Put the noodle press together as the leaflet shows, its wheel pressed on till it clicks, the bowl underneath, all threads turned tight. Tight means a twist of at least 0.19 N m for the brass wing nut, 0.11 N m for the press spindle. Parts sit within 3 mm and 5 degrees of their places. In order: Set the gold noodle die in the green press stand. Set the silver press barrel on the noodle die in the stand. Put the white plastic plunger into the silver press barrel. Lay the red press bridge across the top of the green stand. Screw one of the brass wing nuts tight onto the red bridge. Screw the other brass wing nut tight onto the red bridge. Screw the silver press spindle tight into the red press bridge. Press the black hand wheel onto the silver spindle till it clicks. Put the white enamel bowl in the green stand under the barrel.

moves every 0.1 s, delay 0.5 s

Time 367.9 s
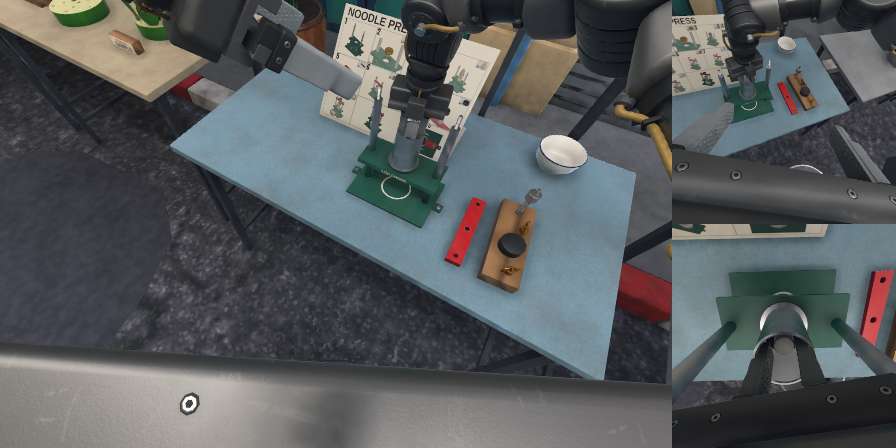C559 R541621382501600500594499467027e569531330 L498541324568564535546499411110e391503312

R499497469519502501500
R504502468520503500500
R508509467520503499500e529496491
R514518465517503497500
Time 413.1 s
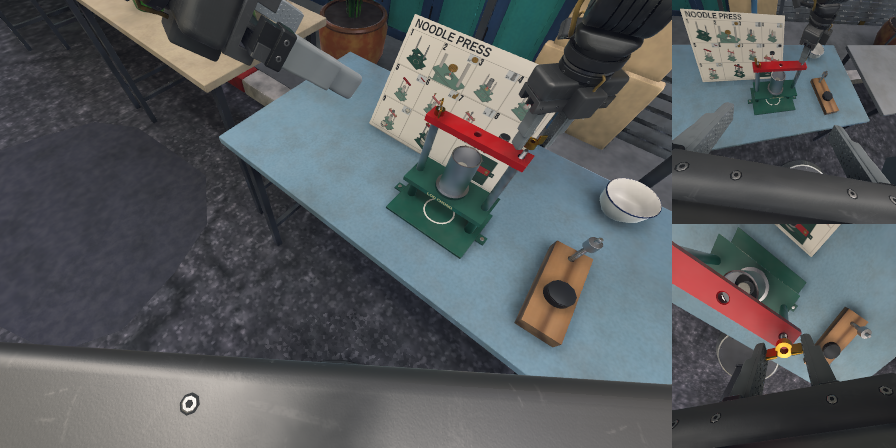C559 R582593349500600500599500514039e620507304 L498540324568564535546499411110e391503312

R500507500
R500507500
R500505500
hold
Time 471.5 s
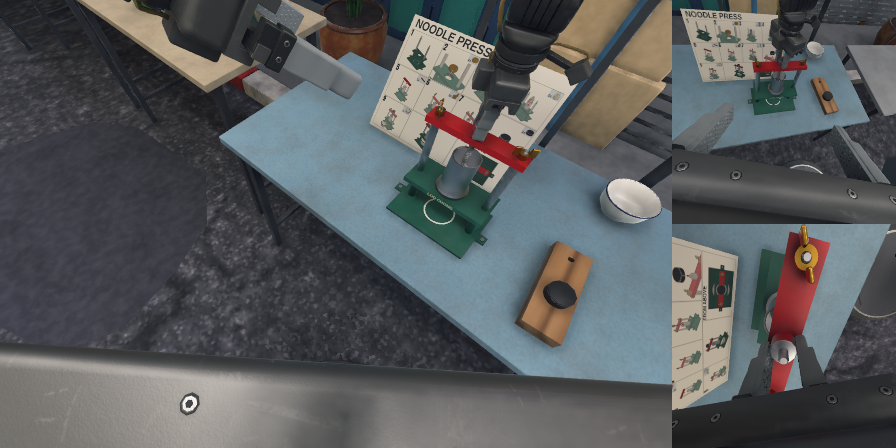C559 R566599363499600500467500405027e604513317 L498540324568564535547498411110e391504312

R503501497500522499500
R503501497499522499500
R503501497499523499500e500501501
R503501497500523499500e498495499
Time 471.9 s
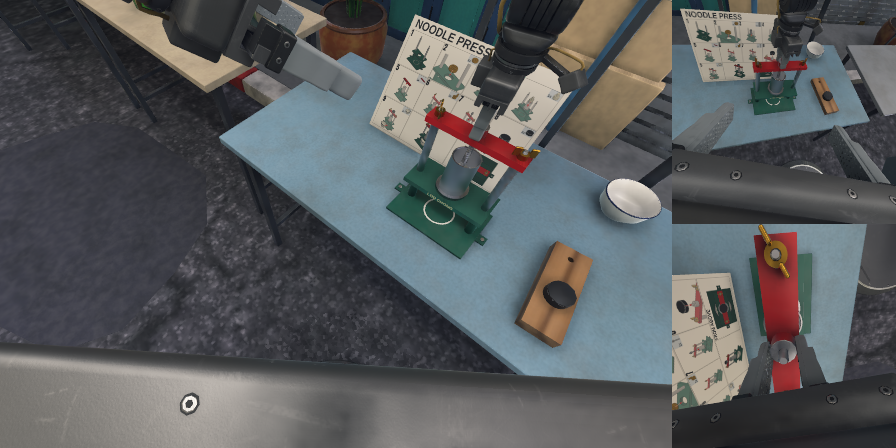C559 R566599363499600500444500417027e604513317 L498541324568564535546498411110e392504312

R503501497499523499500
R502501497499523499500
R502501497499523499500
R502501497499523499500
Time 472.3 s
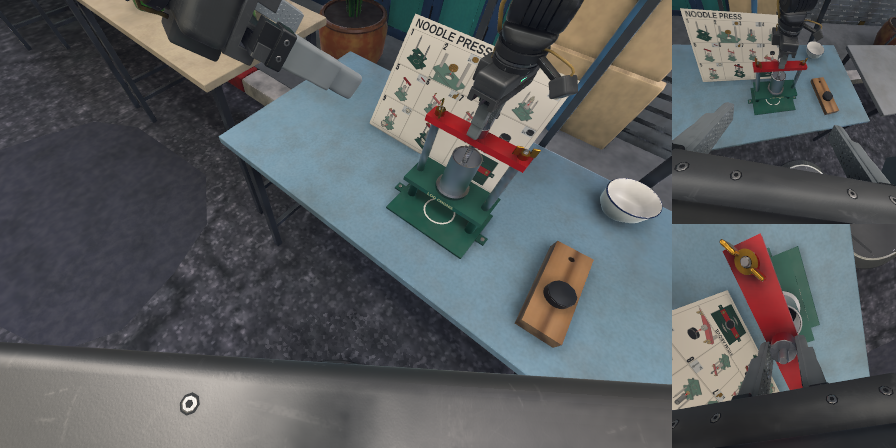C559 R566599363499600500421500439027e604513317 L498540324568564535547498411110e391503312

R502501497500524500500
R500500500500494500500
hold
hold
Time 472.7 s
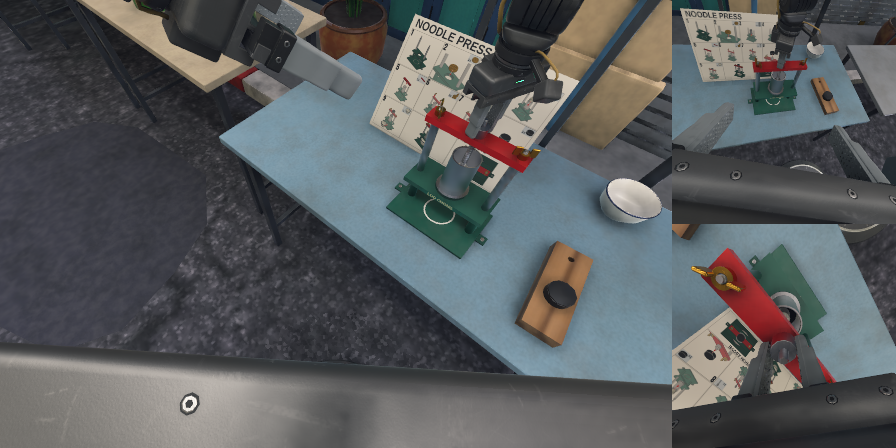C559 R566600363500600500408500461027e604513317 L498540324568564535546498411110e391504312

hold
R500500501
R500500501500501500500
R500500501500508500500
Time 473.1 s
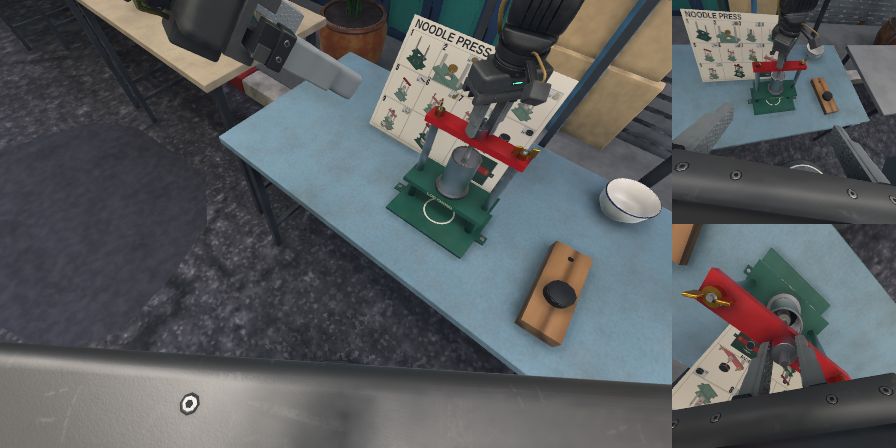C559 R566599363500600500404500471027e605514317 L498540324568564535547499411110e391504312

R500500501500514500500
R500500501500518500500e499499500
R500500501500516500500
R500500501500511500500
R500500501e499497499
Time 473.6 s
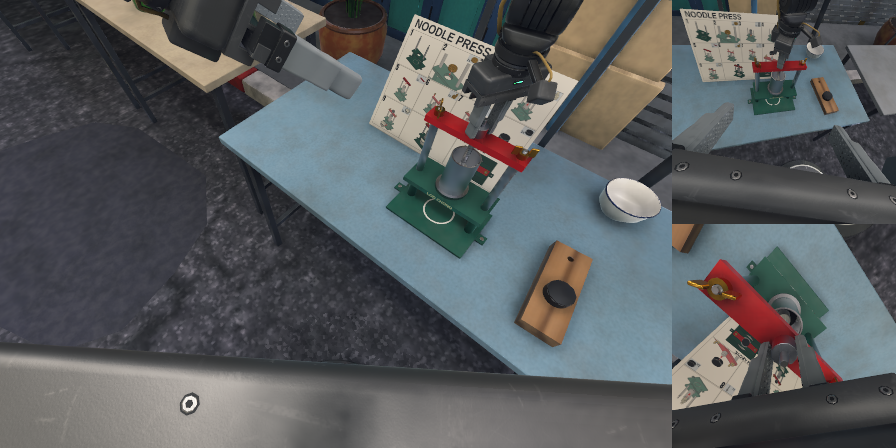C559 R566599363500600500405500468027e604514317 L498540324568564535546499411110e391504312

hold
hold
R500500501501501500515
hold
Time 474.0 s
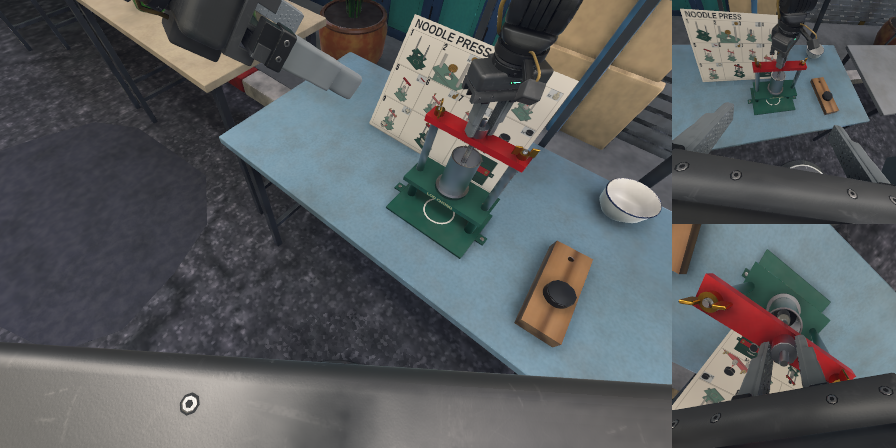C559 R566599363500600500401500488027e604514317 L498540324568564535546499411110e391504312

hold
hold
R500499499
R500490499
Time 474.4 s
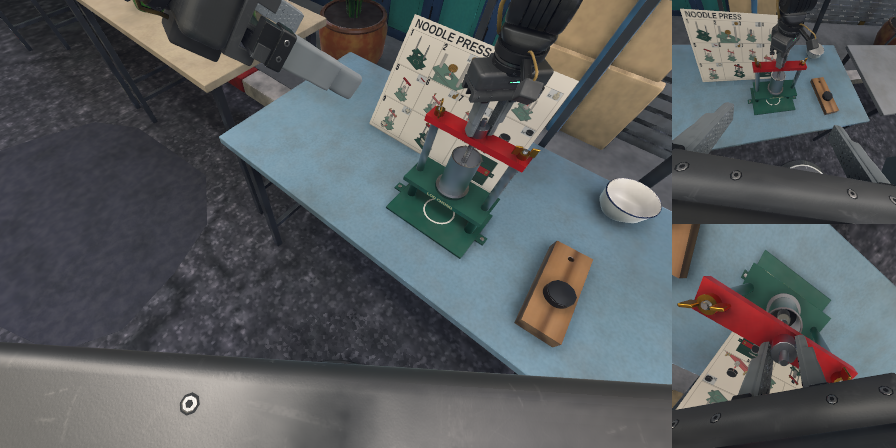C559 R566599363500600500401500489027e604513317 L498540324568564535547499411110e391504312

R500477499e496483494
R502468498e495473489
R506466494500501500538e500472486
R516471486504502500500e519478478
R528476479509504499500
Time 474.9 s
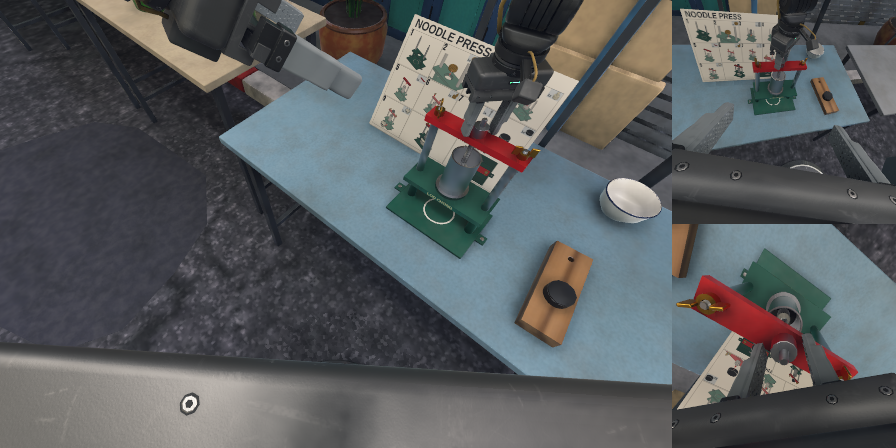C559 R566599363500600501401500490042e604513317 L498540324568564535546499411110e391504312

R536485474514505499500
R537493473517505498500
R534502473519505497500
R532508474519505496500
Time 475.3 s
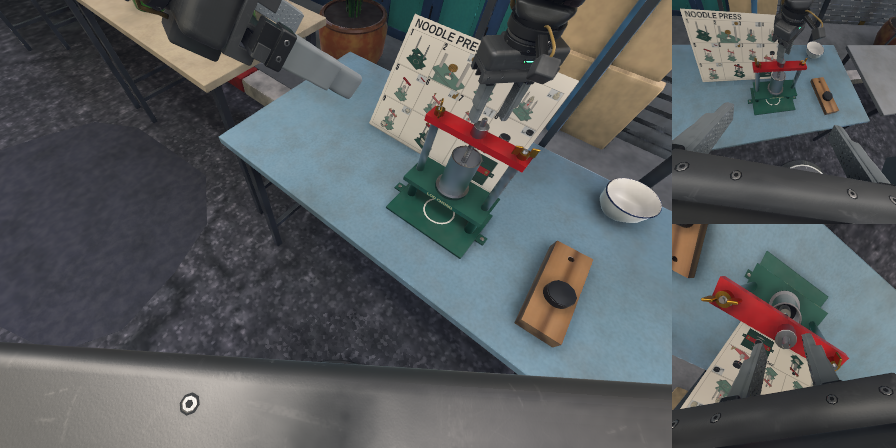C559 R567590362500600501400500490042e603505314 L498540324568564535546499411110e391504312

R532516471516506496500e538513468
R534523468512506496500e534516471
R535530465507506497500e529520476
R534535464502506498500
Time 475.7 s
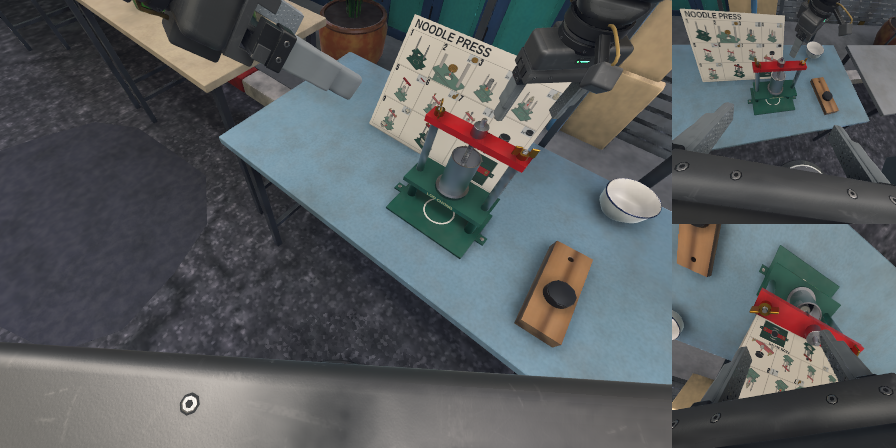C559 R579583354502599517400502496080e620502301 L498540324568564535546499411110e391504312

R531539465499507498500
R529542465497507499500
R526544467493507501500
R524546467489506503500
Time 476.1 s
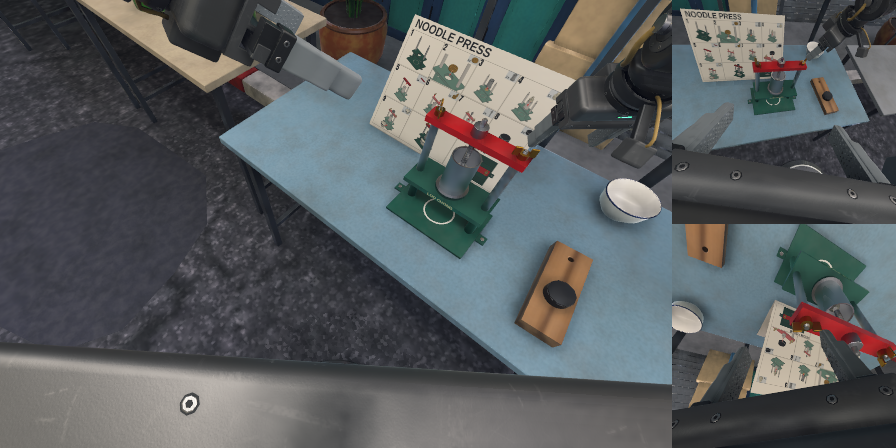C559 R591588343508592537400507505080e636506288 L498540324568564535546498411110e391504312

R521546468485505505500
R518545469483505507500
R516546471482505509500
R515548472483505509500e511534486
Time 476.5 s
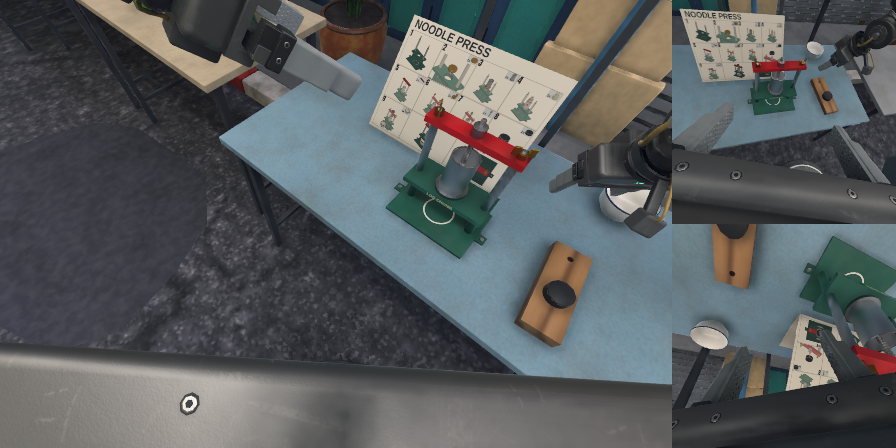C559 R604603330514592538401509513080e645517282 L498541324568564535546499411110e391504312

R513549475487505508500e510537486
R511546480491504506500e507533490
R507538487495503503500e504525495
R504529494e502518499
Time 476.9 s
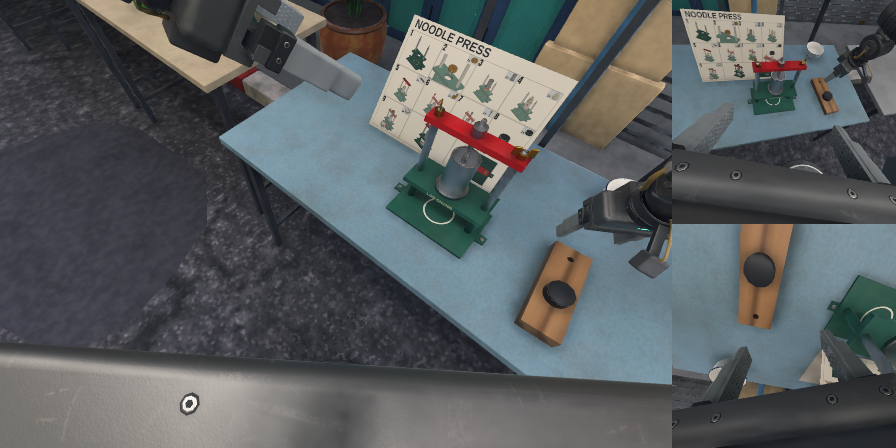C559 R612620318510597521402506519080e652529275 L498541324568564535546499411110e391504312

R500517498500501500500
hold
hold
R500499500
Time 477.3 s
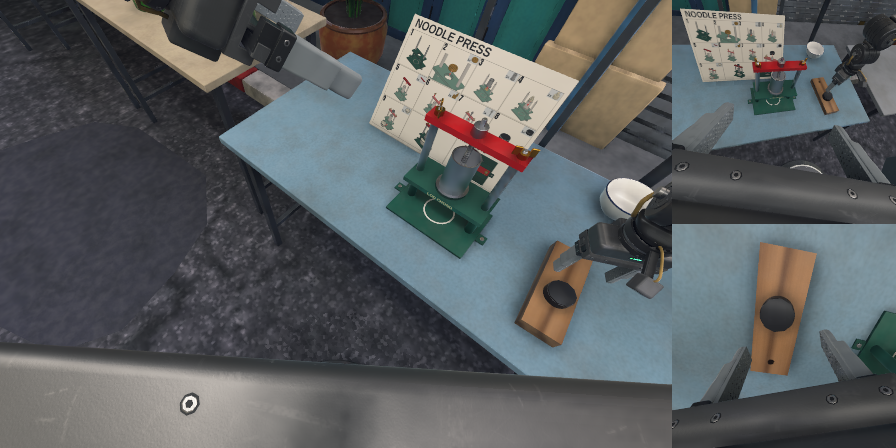C559 R617638309501600502403501525080e656542270 L498540324568564535547499411110e391504312

hold
hold
hold
hold
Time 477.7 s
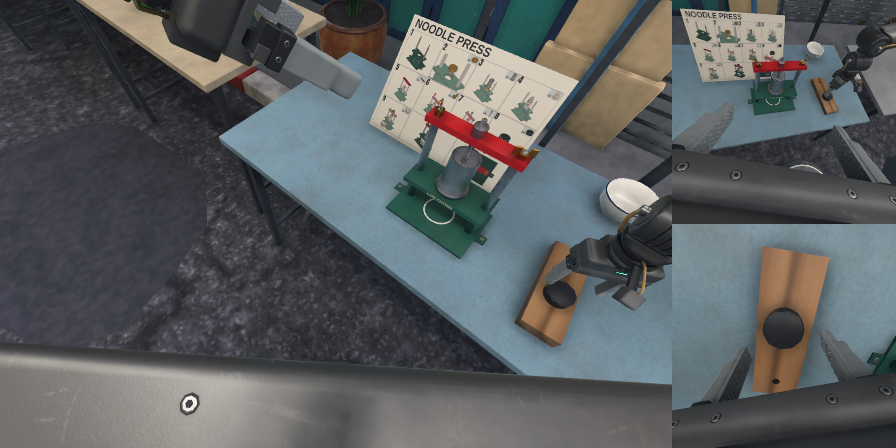C559 R618646307500600500404500526080e656547270 L498540324568564535547499411110e391504312

hold
R499508499
R498518498e499513501
R498526497
R498526499
R499522500
R500516500
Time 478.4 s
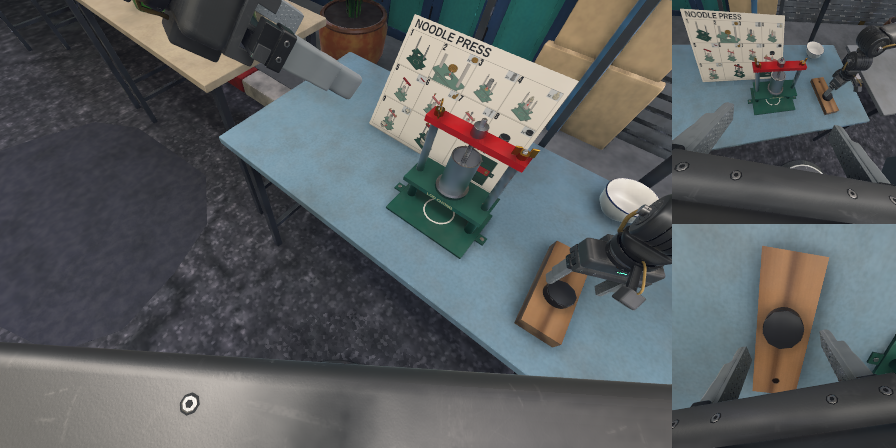C559 R618646307500600500404500526080e656547270 L498540324568564535546499411110e391504312

R500508500
hold
R500500500
R500500500500501500460
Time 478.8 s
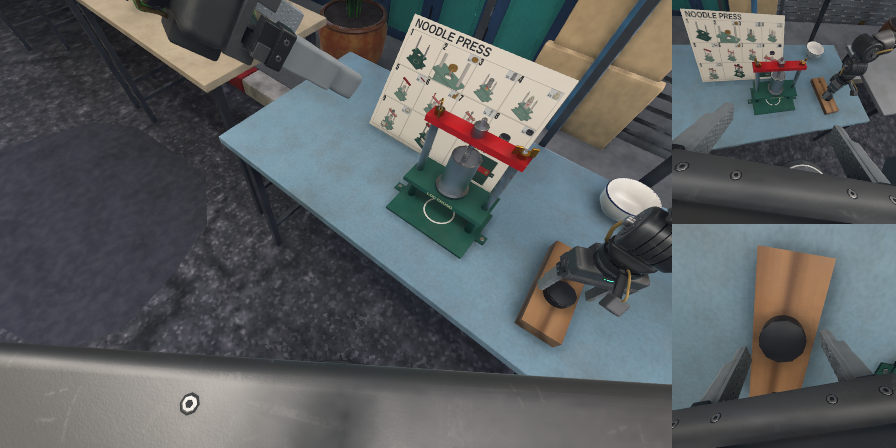C559 R617655307500600500404500526080e655553273 L498540324568564535547499411110e391503312

R500500500500501500460
R500500500500500500460
R500500500500500500460
R500499500500500500460
R500499500500500500490
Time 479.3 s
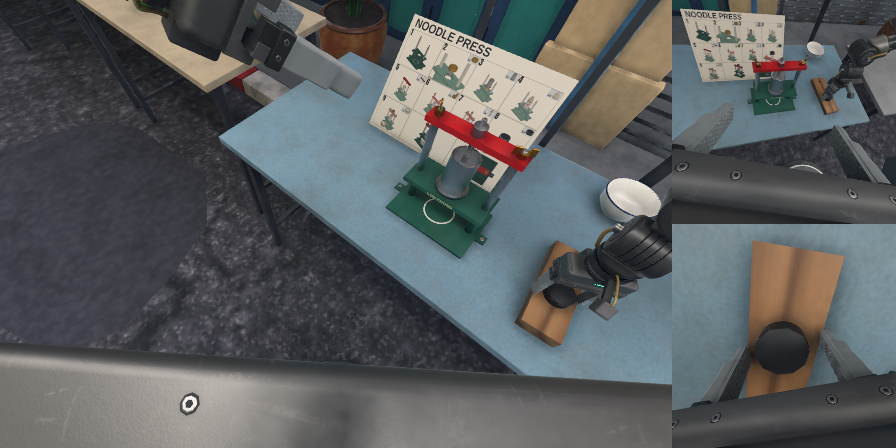C559 R618658307500600500404500526080e655554273 L498540324568564535547499411110e391503312

R500500500500500500490
R500500500500500500490
hold
hold
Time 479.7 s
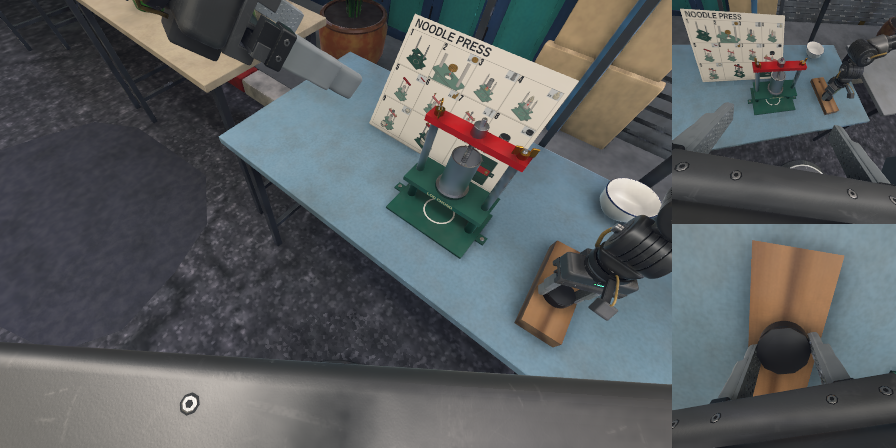C559 R618658307500600500404500527055e655554273 L498540324568564535546499411110e391503312

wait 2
R498486500
R495472501
R489456503500498500500
R484448505500497500500e499476503 Le500499500
R480442510500496500500
R478442513500496500500
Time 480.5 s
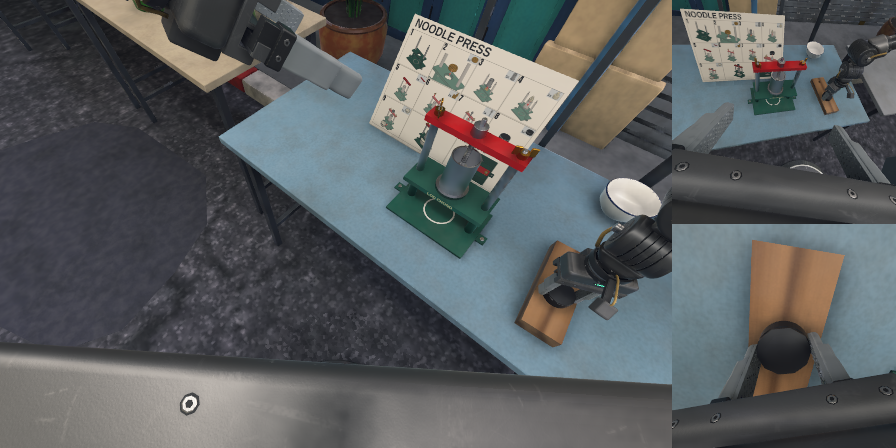C559 R618658307500600500404500527055e655554273 L498540324568564535547499411110e391503312

R476443515499496500500e489464520
R475444517499495500500e484455523
R475445519499495500500e480450523
R473447522500495500500e475450523
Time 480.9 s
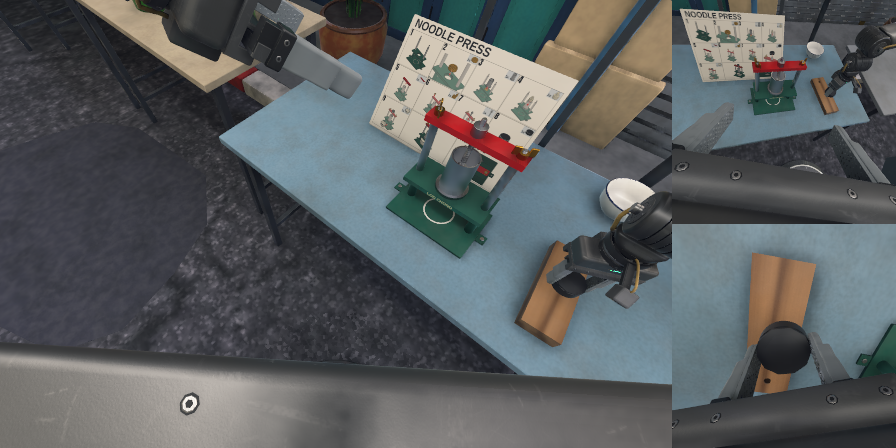C559 R612639309500600501403500524055e655546273 L498540324568564535546499411110e391503312

R472450525500495500500e473451522
R471452529500495500500e470456523
R470455532500495500500e466458523
R469458535500495500500e463460522
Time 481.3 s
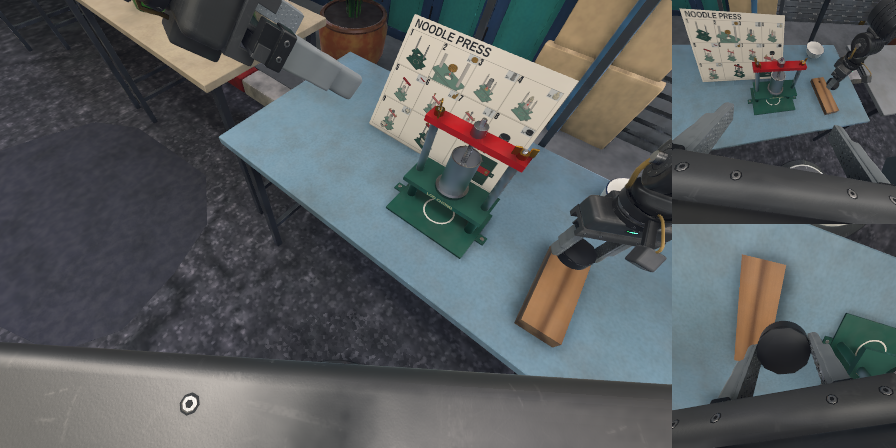C559 R604620314500600500402500519055e652535278 L498540324568564535547499411110e391503312

R468462539500495500500e460465523
R467466543500494500500e458473526
R467473547500495500500e456481529
R467480549500495500500e454486531
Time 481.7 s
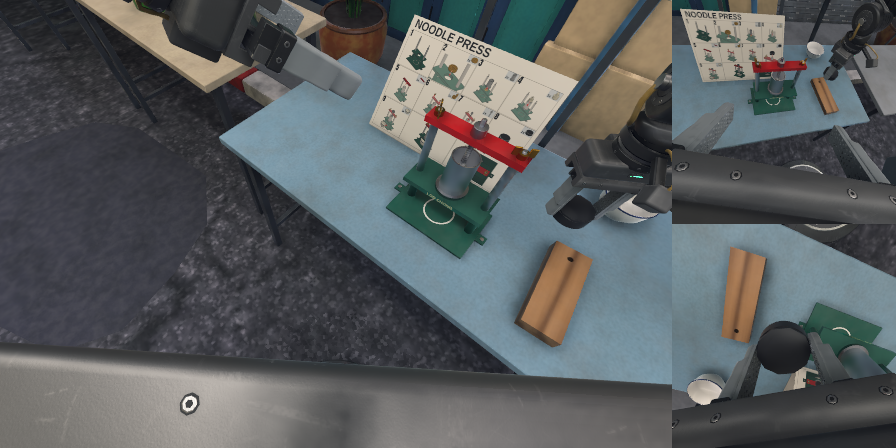C559 R594601323500600500401500512055e642517287 L498541324568564535547499411110e391503312

R468489551500495500500e453493532
R471496550501495500500e453499531
R476504543e461505526
R483509533501498500500
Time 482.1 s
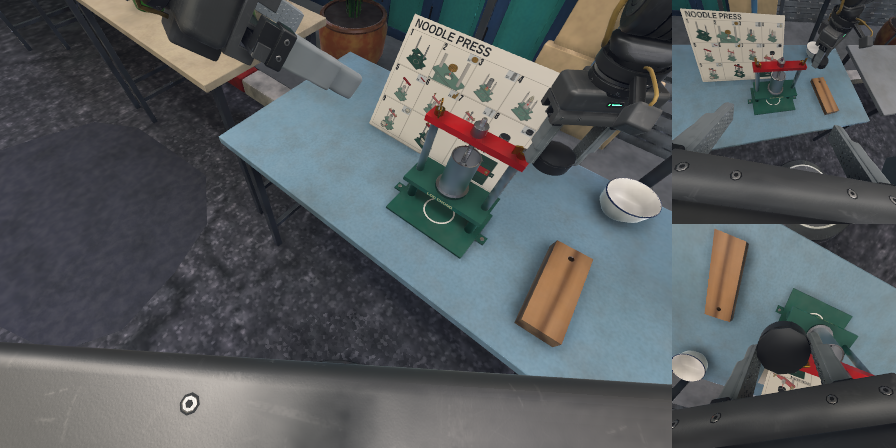C559 R580586340500600500400500505055e623501298 L498540324568564535547499412110e391503312

R491514519
R497516508
R501512501
R501505499
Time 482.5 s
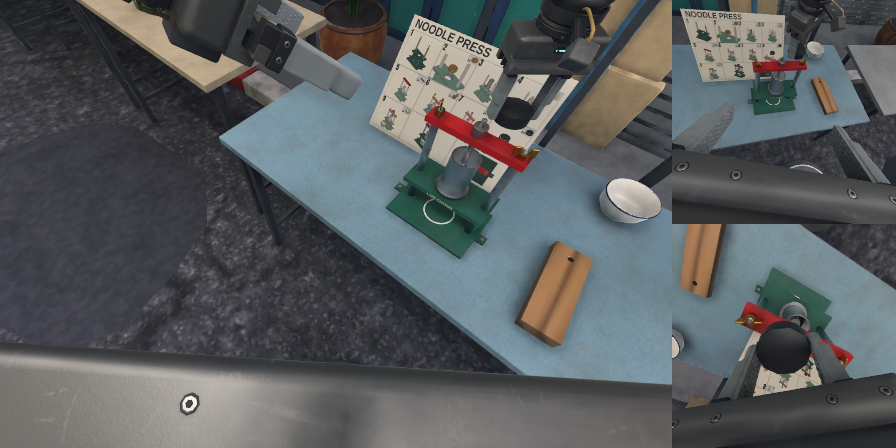C559 R570583357500600500400500499055e609500307 L498540324568564535547499412110e391503312

hold
hold
hold
R500501500
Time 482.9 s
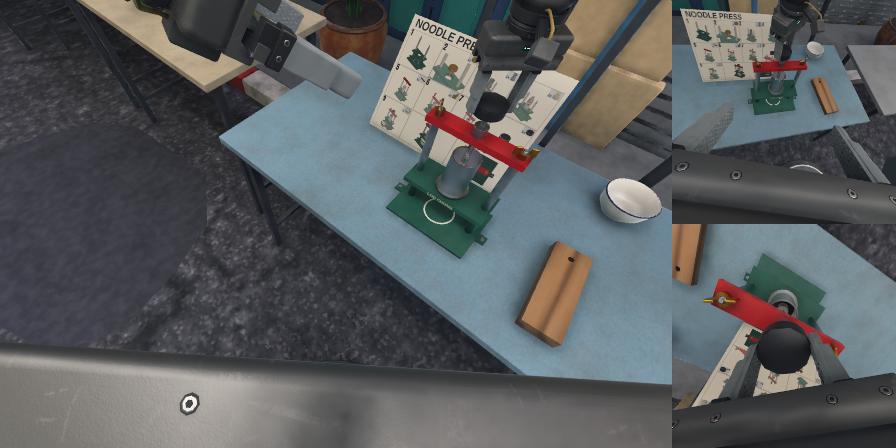C559 R566588364500600500400500498055e600503314 L498540324568564535547499411110e391503312

R501503499
R501505499500501500500
R501506499
R500506499
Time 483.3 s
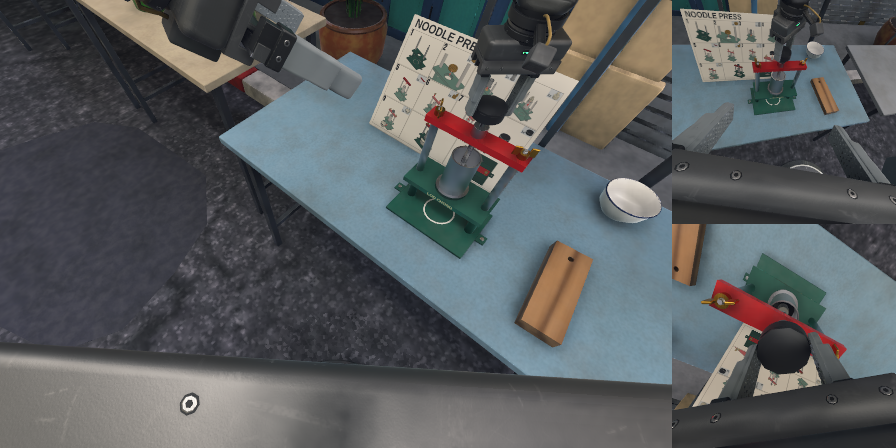C559 R566589364500600500400500498055e601504314 L498540324568564535546499411110e391503312

R500506499
R500506500
R500507500
R500507500
